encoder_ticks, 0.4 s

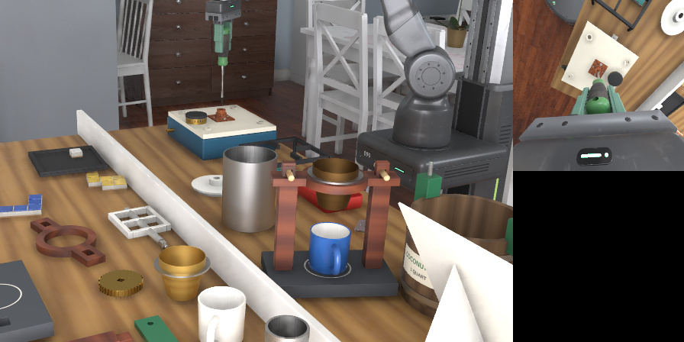R joints 37 34 72 0 74 18, 444 -373 1048, 0 0 -100, 82 57 0, 33. Torso joints 453. Base. Camera 1314 1323 1403, -47 -81 -34, -87 49 4
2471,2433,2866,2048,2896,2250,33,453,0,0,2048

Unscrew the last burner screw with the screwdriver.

2460,2424,2884,2046,2886,2886,23,453,0,0,2048
